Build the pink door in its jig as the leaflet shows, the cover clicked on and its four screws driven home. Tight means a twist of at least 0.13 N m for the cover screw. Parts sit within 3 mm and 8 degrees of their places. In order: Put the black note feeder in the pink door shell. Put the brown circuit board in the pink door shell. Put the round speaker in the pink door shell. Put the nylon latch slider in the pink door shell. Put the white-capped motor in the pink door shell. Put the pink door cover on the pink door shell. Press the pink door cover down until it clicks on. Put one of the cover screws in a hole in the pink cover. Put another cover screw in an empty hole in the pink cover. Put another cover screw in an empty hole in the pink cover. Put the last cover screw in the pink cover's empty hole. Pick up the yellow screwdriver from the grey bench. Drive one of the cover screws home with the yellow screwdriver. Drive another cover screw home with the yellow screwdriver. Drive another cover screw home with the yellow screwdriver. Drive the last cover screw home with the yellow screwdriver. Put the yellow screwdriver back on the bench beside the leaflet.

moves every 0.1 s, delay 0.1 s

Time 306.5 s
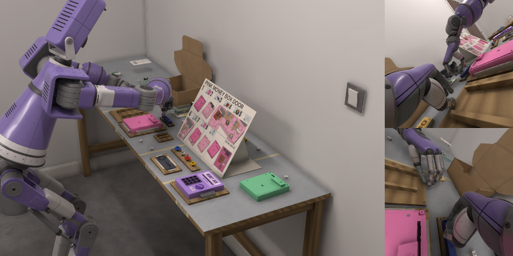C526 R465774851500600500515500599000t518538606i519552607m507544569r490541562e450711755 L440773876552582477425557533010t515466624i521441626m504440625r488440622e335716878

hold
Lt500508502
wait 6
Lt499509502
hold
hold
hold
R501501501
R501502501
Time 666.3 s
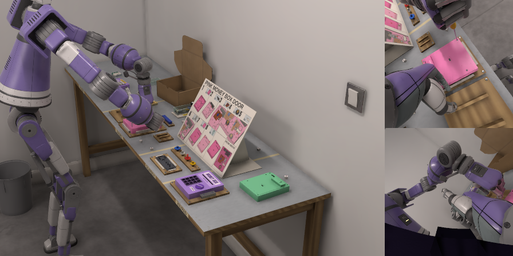C526 R413739810401494513513490599000t567594580i523544559m505542550r488541547e409698758 L435763851470582549457443570018t515476624i515430625m507457574r490460566e380690881

R498505501500507500500
R499503505500514500500
R500503508500521501500
R501503510500527502500
R503503511500531502500
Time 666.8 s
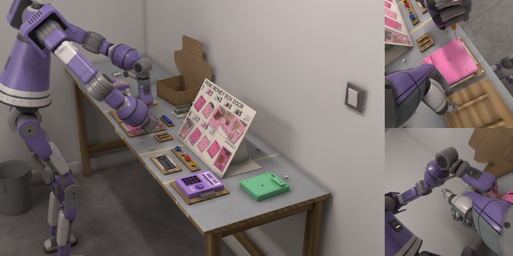C526 R413741813406496535535489593000t567594580i523544559m505542550r488541547e404697748 L435764851470582549457443570018t515476624i515430625m507457574r490460566e380690881

R505503513500535502500
R507503513500538503500
R509503513500540503500
R511503511501539503500
R512503510501539502500
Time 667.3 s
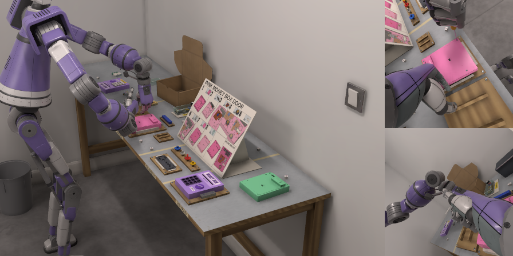C526 R417740821440496580580488559000t567594580i523544559m505542550r488541547e393693735 L435764851470582549457443570018t515476624i515430625m507457574r490460566e380690881

R514504507501540502500
R515504506501540502500
R516504504501540502500e459528504
R516504501501539502500
R517504499502540502500
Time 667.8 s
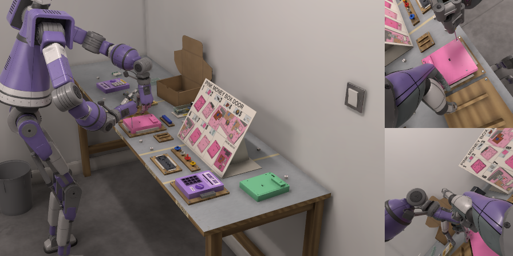C526 R429740826512495599598488488000t567594580i523544559m505542550r488541547e372704733 L435763851470582549457443570018t515476624i515430625m507457574r490460566e380690881

R517504496502542502500
R516504494502542501500
R515504492502542501500e460540557
R514503490502541501500
R513503489502540500500
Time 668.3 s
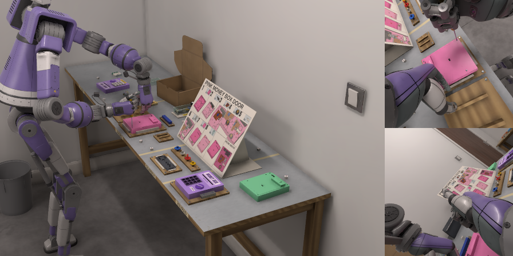C526 R439740823570495572571488430000t567594580i523544559m505542550r488541547e352721750 L435763851470582549457443570018t515476624i515430625m507457574r490460566e380690881

R509504489502534500500
R506503491502525500500e501512540
R503498494502514500500e505505518
R500493497502503499500
R497491502501488498500
